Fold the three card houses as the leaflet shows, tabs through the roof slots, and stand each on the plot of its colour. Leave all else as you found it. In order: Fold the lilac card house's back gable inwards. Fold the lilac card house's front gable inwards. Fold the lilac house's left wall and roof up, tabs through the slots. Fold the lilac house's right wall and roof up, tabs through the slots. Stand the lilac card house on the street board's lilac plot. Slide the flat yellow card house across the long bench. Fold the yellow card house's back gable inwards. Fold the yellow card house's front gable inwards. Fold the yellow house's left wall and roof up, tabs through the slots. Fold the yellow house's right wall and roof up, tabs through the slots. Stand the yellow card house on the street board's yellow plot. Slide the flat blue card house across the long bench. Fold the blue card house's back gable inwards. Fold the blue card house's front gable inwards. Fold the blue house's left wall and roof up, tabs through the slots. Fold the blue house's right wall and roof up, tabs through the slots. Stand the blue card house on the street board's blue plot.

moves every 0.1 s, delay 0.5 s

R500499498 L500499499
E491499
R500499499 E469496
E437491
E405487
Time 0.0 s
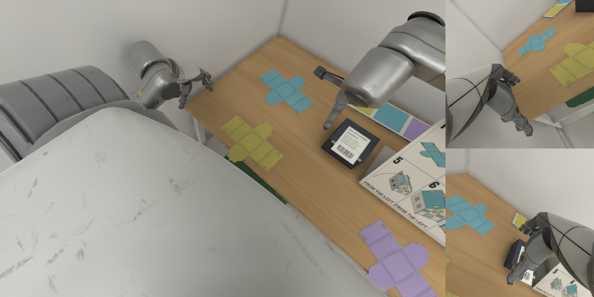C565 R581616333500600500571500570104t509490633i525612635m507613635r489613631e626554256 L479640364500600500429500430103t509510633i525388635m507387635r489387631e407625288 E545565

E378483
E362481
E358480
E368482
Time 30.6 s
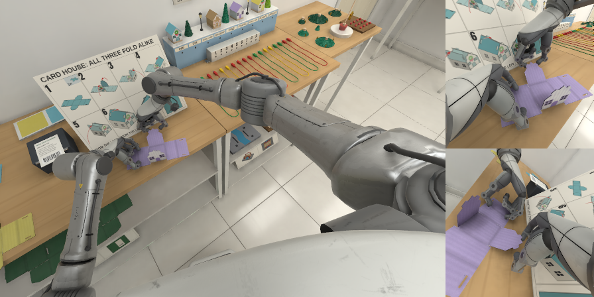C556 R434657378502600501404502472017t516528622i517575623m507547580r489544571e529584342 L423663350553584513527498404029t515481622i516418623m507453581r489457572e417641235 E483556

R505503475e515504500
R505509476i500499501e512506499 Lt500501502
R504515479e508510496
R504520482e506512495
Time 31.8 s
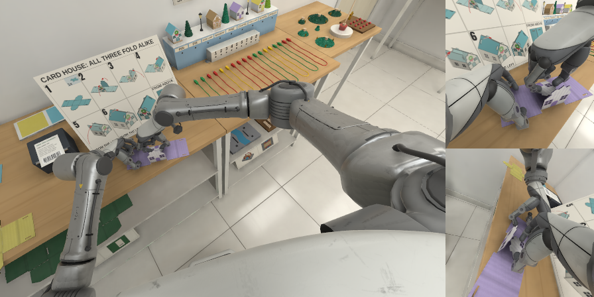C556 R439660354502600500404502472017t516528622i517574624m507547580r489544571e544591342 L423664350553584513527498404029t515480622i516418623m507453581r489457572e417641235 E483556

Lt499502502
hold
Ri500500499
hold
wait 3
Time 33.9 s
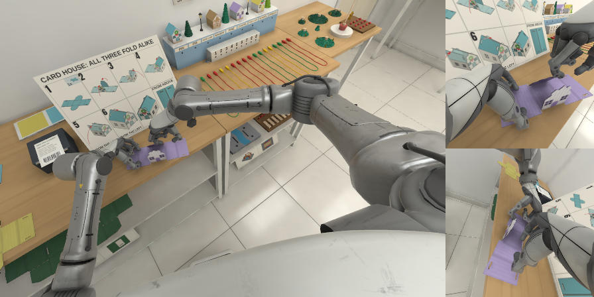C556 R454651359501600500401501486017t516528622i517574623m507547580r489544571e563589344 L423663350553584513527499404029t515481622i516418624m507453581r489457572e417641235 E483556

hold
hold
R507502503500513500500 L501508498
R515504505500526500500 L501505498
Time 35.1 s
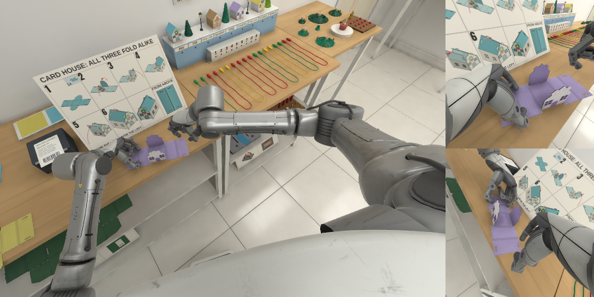C556 R468653363500600499413500548017t516528622i517574623m507547580r489544571e576606331 L423663350553584513527498404029t515480623i516417624m507453581r489457572e417641234 E483556

R502508499500523499500 L501502499t499502501i499497501m500500497r500500497
R502506499500516499500 Li499496501m500500497r500499498
R501504499501509499500 Lt499503501m500500499
Li499496501m500500501r500499501
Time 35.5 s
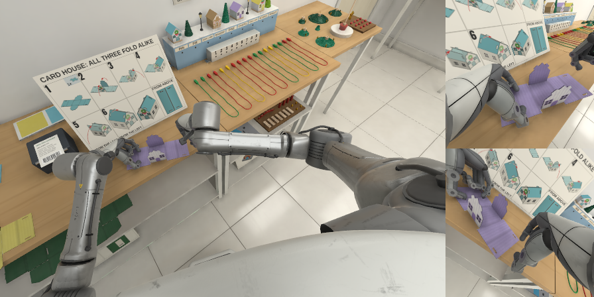C556 R470657364499600499443500583017t516528622i517574623m507547580r489544571e569617322 L424664350553584512527497404021t515476621i517424622m507453577r489456568e417641234 E483556

Lt499504501m500500503r500500502
Lm500500503r500501503
Li499496502m500500503
Lr500500502
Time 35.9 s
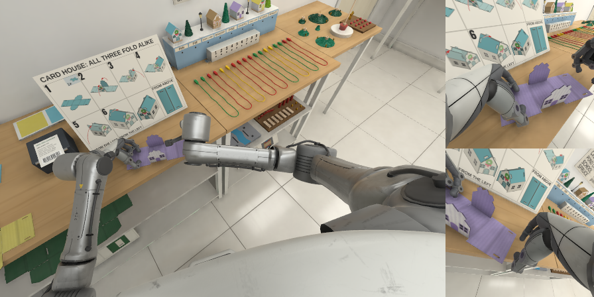C556 R470661364499600499471501596017t516528622i517574623m507547580r489544571e563622317 L424664350553584512527497404021t516475621i517423622m507453573r489456565e417641234 E483556

R501499499
Lm500500501r500500501
hold
R500499500 Lt499503501m500500501r500500501
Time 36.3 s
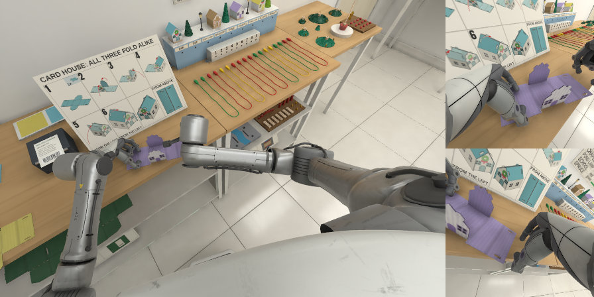C556 R470661364500600500472500596017t516528622i517574623m507547580r489544571e563622317 L424664350553584512527497404022t515477621i517423622m507453577r489456568e417641234 E483556

Lr500500501
hold
R499502499501500497500
R497507498502500492500
R495509498503500491500
R495508497
R495504497
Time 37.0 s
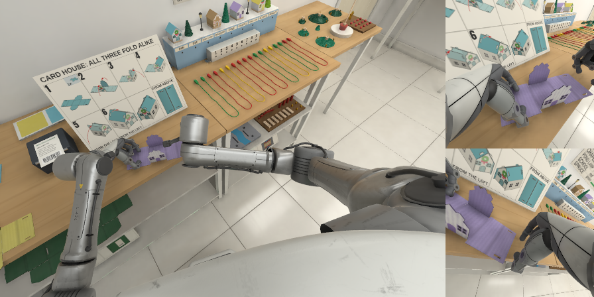C556 R470661364500600500472500596017t516528622i517574623m507547580r489544571e563622317 L424664350553584513527498404023t515477621i517422622m507453578r489456570e417641234 E483556

R495501498
R497500499t500499500i500500501
R498498499
R498493499499499501500
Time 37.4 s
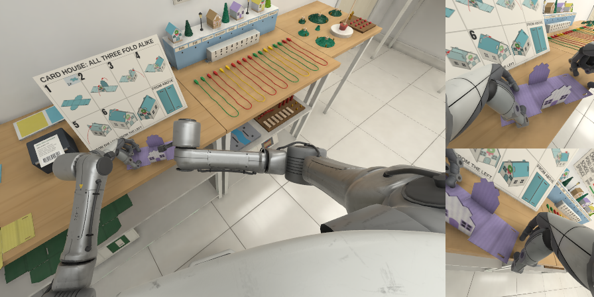C556 R469664363510599503472500596017t516528622i517574623m507547580r489544571e558622317 L424664350553584513527497404023t515477621i517423622m507453578r489456570e417641234 E483556

R498488498498499504500
R498488498499500505500e504497503
R498493498
hold
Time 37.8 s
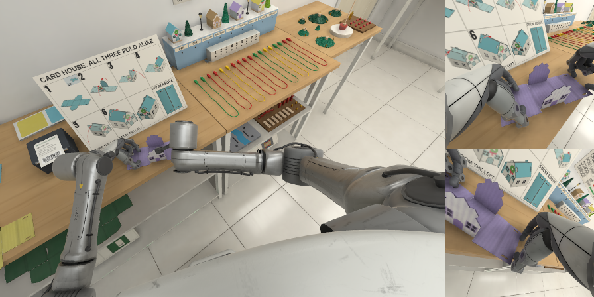C556 R468664363510599503472500596017t516527622i517574623m507547580r489544571e556622317 L424664350553584513527498404023t515477621i517422622m507453578r489456570e417641234 E483556

hold
hold
R496490498498500504500 L501504499
R492481497497500508500 L501505499
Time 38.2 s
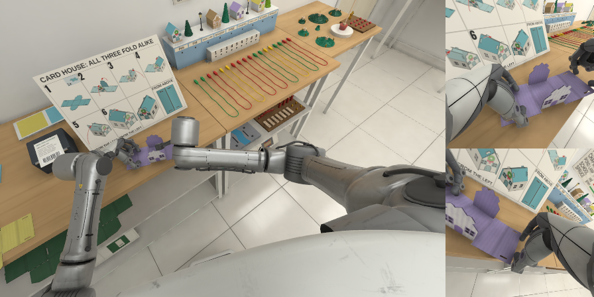C556 R467660363505600502472500596018t516527622i517575624m507547580r489544571e558622318 L424664350553584513527498404023t515477622i517422622m507453578r489456570e417641234 E483556

R489478496498499508500 L501506499
R487479496499499505500 L501507499
R484480496499500503500i500499499
R481482495
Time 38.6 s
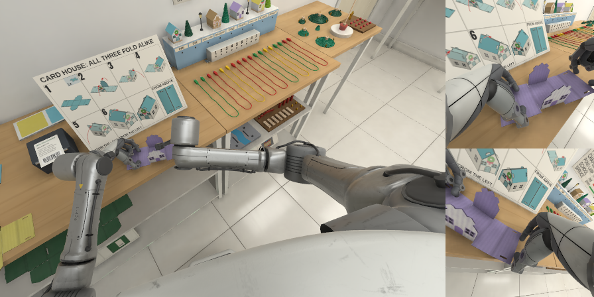C556 R467659362503600501472500596018t516527622i517574624m507547580r489544571e558622318 L424664350553584513527498404024t515478621i517422622m507453578r489456570e417641234 E483556

R479485493500500500500
R478488493e477493506
R477492493
R478496494
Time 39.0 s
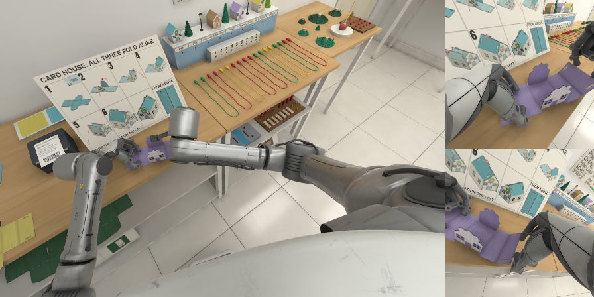C556 R461650361495600498472500596018t516527622i517574624m507547580r489544571e555621319 L423664350553584513527498404024t515478621i517422622m507453578r489456570e417641234 E483556

R484502495499500504500
R490507497498500508500
R494508498497500512500i500500501
R496507498496500514500
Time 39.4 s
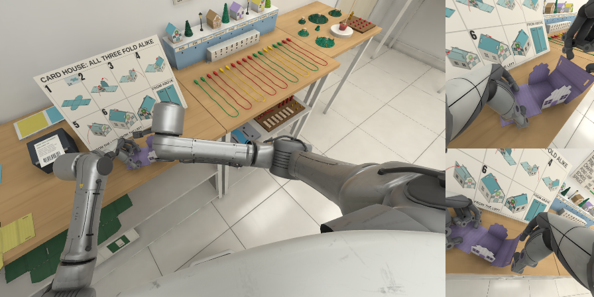C556 R451644358495600498472500596017t516527622i517574623m507547580r489544571e545619321 L424664350553584513527498404024t515478621i517422622m507453578r489456570e417641234 E483556

R498506498495500516500
R499506499495500516500
R499507499496500516500e519511487
R500506500496500516500
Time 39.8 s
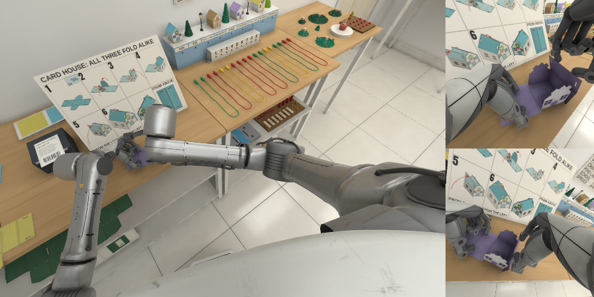C556 R445647356485599495472500596017t516527622i517574623m507547580r489544571e544621318 L424664350553584513527498404024t515478621i517422622m507453578r489456570e417641234 E483556

R500505500495500516500i500501500
R500505499495500515500
R500505499497500509500
R500503499499500503500
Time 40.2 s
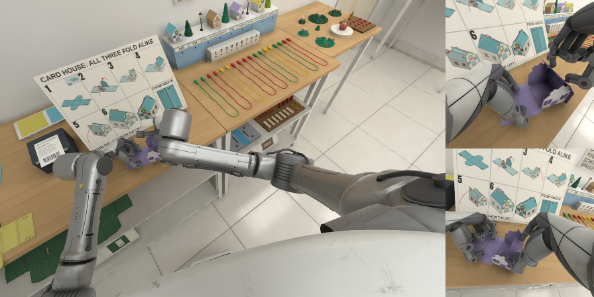C556 R443649356462592489472500596017t516527622i517574624m507547580r489544571e551626312 L424664350553584513527498404024t515478621i517422622m507453578r489456570e417641234 E483556

hold
Ri499502501
R499503499500500500500
R503503500499500504500
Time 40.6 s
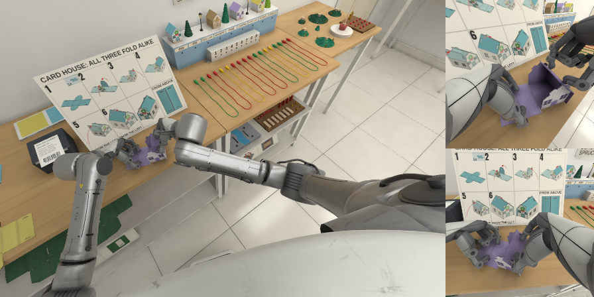C556 R443650356445582484472500596017t516527622i518573623m507547580r489544571e557630307 L423664350553584513527498404024t515478621i517422622m507453578r489456570e417641235 E483556

R506503501497500507500i499502502 L501506499
R508505502498500506500i499502502 L501501499
R508506502 L500496498500500501500
R505504501 L497492498499500505500
L494489497498499511500i500498500m500500501
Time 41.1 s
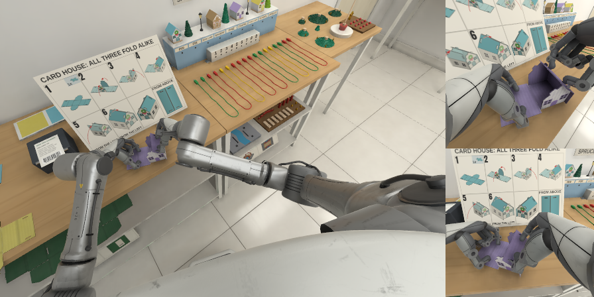C556 R443650356444581484472500596017t516527622i518574623m507547580r489544571e559631306 L423664350553584513527498404024t515478621i517422622m507453578r489456570e417641235 E483556

Ri500499499 L491490496497499518500t500501500i500499500m500500502r500500502
L490492495496500521500
L494495497497500515500
hold
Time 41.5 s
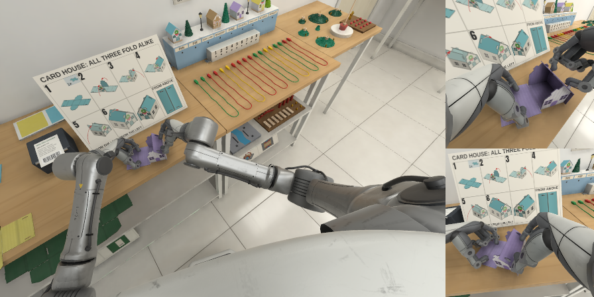C556 R446652356438577482472500596018t516527622i517575625m507547580r489544571e563632303 L423663349551585512527498404027t515479622i517420624m507453578r489456570e417640234 E483556

hold
hold
R500500499500499500500 L494500497498500505500t500498500i500502500
R500501499 L488500496497499510500t501495500i501505500
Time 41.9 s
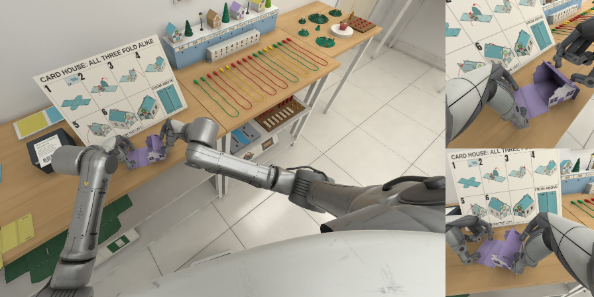C556 R446652356438577482472500596018t516527622i517575624m507547580r489544571e563632303 L418660348528595509528500404028t515480622i517418624m507453580r489456572e415640236 E483556

L486500495496499511500
L486501495496500512500t501496500i501505500
L486501495496500512500t500499500i500501500
L488502495497500512500t500495499i500506498m500500499r500500499
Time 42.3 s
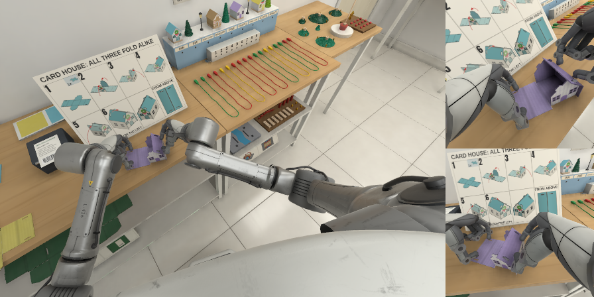C556 R446652356438577482472500596018t516527622i517575624m507547580r489544571e563632303 L418660348525596508528500404028t515480622i517418624m507453580r489456572e414639236 E483556

L495506497497500513500t500499500i500501500m500500501
L503510500496500512500t500498500i500502500m500501500
L507508502497500508500i500499501m500500501
L507506501r500500501
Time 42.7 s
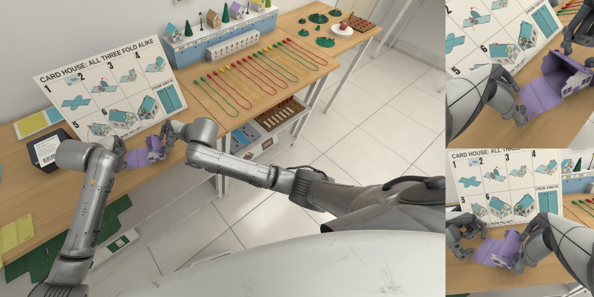C556 R446652356439577481471500596018t516527622i517575624m507547580r489544571e563632303 L411661346508600502529500404020t515475622i518424624m507453580r489456572e411638237 E483556

L508503501
L508502501
L506500500i500499501
L504497500500500499500
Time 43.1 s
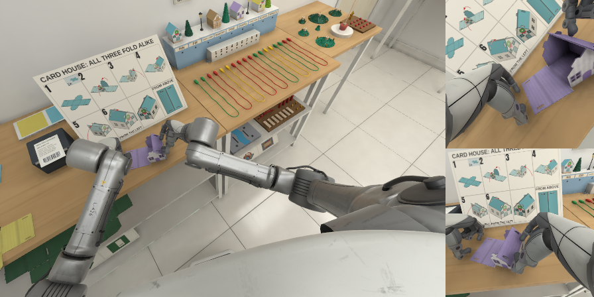C556 R446652356439577481471500596018t516527622i517575624m507547580r489544571e563632303 L408664345491600497529500404017t516473622i517426623m507453580r489456571e412638239 E483556

L503492500501500496500
L503486500502500494500
L505481500502500492500
L508478501502501491500
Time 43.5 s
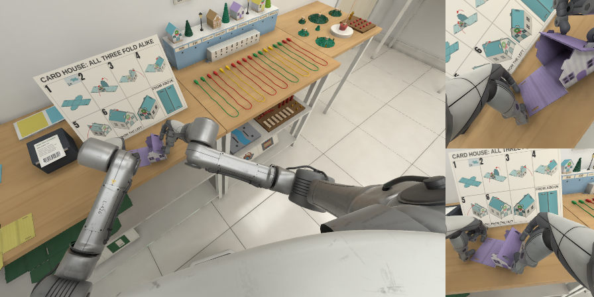C556 R446652357438577482471500596018t516527622i517574623m507547580r489544571e563632303 L411664346489599497529500404017t516473622i517426623m507453581r489456572e413638240 E483556

Rt500501500 L512478503502501493500
L514478504502500495500
L516479504501500497500
L519482504
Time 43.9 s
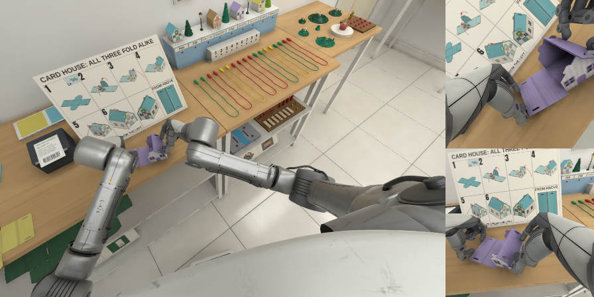C556 R446652357438577482471500596018t516527622i517574623m507547580r489544571e563632303 L411660346495600499530500405017t516473622i517426624m507453581r489456572e413638240 E483556

L521485505
L523487506e507497516
L524491507e501495514
L522495507e496495512
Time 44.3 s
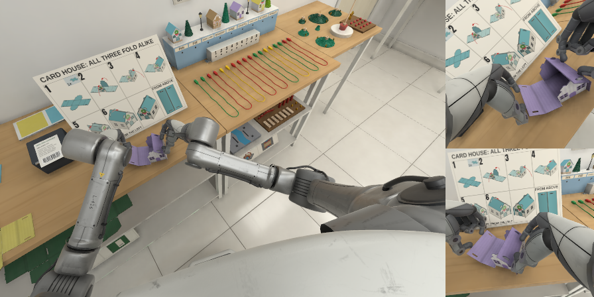C556 R446652356438577481471500596017t516527622i517574623m507547580r489544571e563632303 L416651347504600502529500404017t516473622i517425624m507453581r489456572e415638244 E483556

L516502504501500498500e497498505
L511508502501500495500
L508508501502500492500i500501499
L506506501504500489500
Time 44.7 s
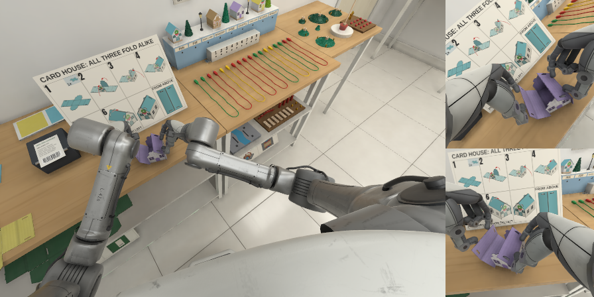C556 R446652356438577481471500596017t516528622i517574624m507547580r489544571e563632303 L426645350505600501529500404017t516473622i517425624m507453581r489456572e418637250 E483556

L503505500504500488500
L502505499504500489500e495502489
L502505499504500489500i500500501e493501488
L501505499504500488500i500499501
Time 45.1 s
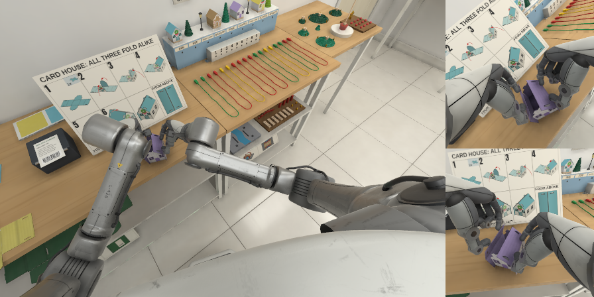C556 R446652356438577481471500596017t516528622i517574624m507547580r489544571e563632303 L433647352509600502529500404017t516473622i518425624m507453581r489456572e418637250 E483556

L501505499504500488500
L502506499503500489500
Ri500499500 Li499499502
R500499500 L502504500500500498500
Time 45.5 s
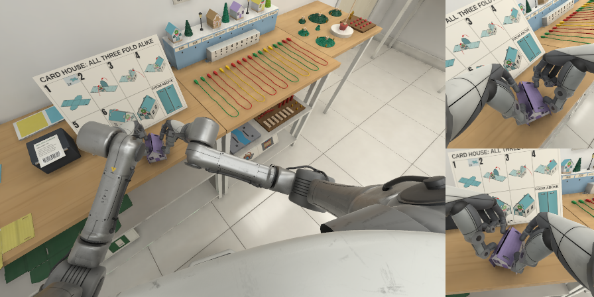C556 R446652356438577481471500596017t516528622i517575624m507547580r489544571e563632303 L435649353526596508529500404017t516473622i518426623m507453581r489456572e417638245 E483556

R503494501 L499499499i499498502
R506488501 L497493497
R506485501 L497487498
R503486499t500499500 L498485498i500501499
